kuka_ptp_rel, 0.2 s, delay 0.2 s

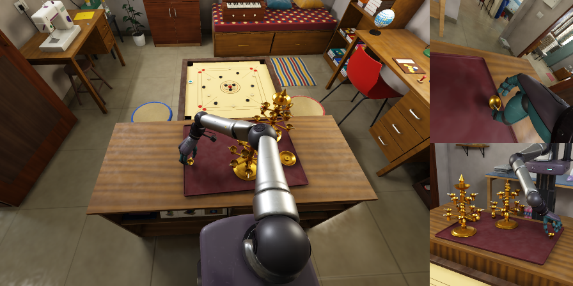R joints 10 102 67 49 139 -73 72, 546 228 838, -5 5 -100, -67 74 7, 41, tips 15 19 125, 24 75 125, 6 75 126, -10 41 66, -21 39 60. Torso joints 842. Base. Head -6 54. Camera 16 147 1717, 58 -6 -82, -10 -100 0

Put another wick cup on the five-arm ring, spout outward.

PTP_REL {A1 -0.52, A2 0.82, A3 -0.05, A4 -1.32, A5 -0.06, A6 -0.06, A7 -0.77}
GRIP(35.7)
SET_thumb({thumb_x 0.1, thumb_y 4.8, thumb_z -1.0})
SET_index({index_x 0.1, index_y -1.2, index_z 0.1})
SET_middle({middle_x 0.0, middle_y -2.9, middle_z -1.0})
